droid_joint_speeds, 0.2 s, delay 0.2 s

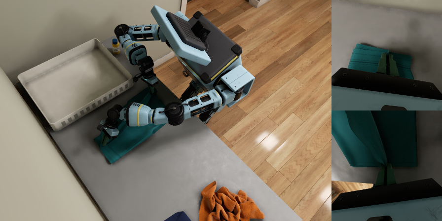R joints 97 49 -79 141 78 -81 83, 322 -122 70, -2 28 -96, 10 -95 -28, 4. L joints 110 -7 -94 39 -127 68 -123, 736 18 52, 55 18 -82, 8 -98 -16, 5. Torso joints 388. Base. Camera 876 661 1367, -35 -40 -84, -81 58 6

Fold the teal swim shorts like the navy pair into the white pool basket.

[-0.25, 0.24, -0.05, -0.07, -0.14, 0.32, -0.27, 1.00, -0.07, -0.22, -0.02, -0.38, 0.02, -0.06, -0.15, 0.98, 0.000, 0.000, 0.000, 0.00]
